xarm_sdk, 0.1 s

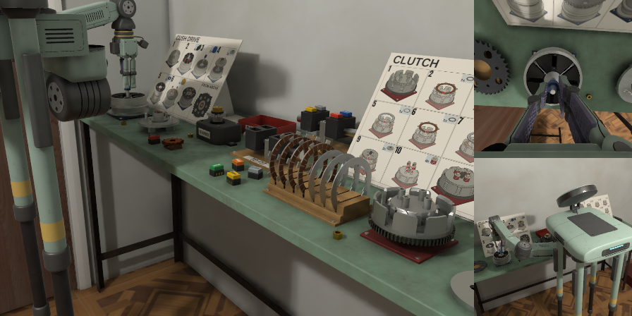R 530 443 114, 0 0 -100, 6 -100 0, 19. Base. Camera -90 -1032 356, 57 76 -31, 81 -59 1
arm.set_servo_cartesian([530.1, 443.0, 114.2, -179.8, 0.1, 3.3])
arm.set_gripper_position(137)
base.move(0.0, 0.0, 0.0)

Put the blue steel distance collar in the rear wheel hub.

arm.set_servo_cartesian([530.1, 443.0, 93.2, -179.8, 0.0, 3.3])
arm.set_gripper_position(0)
base.move(0.1, 0.0, 0.0)
